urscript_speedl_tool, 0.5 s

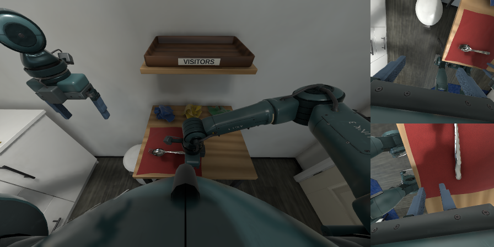R 23 483 220, -1 100 1, 1 -1 100, 31. L -305 264 275, 0 100 0, 100 0 0, 110. Base. Head 0 48. Camera 537, 0 74 67, 100 0 0

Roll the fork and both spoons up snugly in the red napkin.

speedl(in_tool([-0.019, -0.020, 0.025, 0.00, 0.00, 0.00]), a=5) # right
rq_move(184) # right
speedl(in_tool([0.000, 0.000, 0.000, 0.00, 0.00, 0.00]), a=5) # left
rq_move(0) # left
set_base([0.000, 0.000, 0.000])
set_head([0.00, 0.00])
